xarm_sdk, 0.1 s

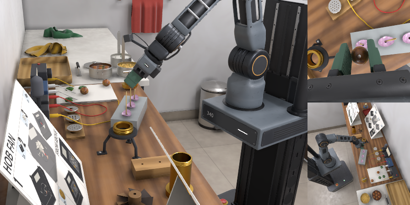R 508 -87 174, 49 -41 -77, -65 -76 -2, 32. Base. Camera 1089 912 576, -52 -77 -38, -84 55 3
arm.set_servo_cartesian([507.5, -87.5, 174.2, -178.8, -39.5, -41.6])
arm.set_gripper_position(285)
base.move(0.0, 0.0, 0.0)

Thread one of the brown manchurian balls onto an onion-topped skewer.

arm.set_servo_cartesian([520.1, -99.8, 169.1, -178.8, -39.5, -41.6])
arm.set_gripper_position(267)
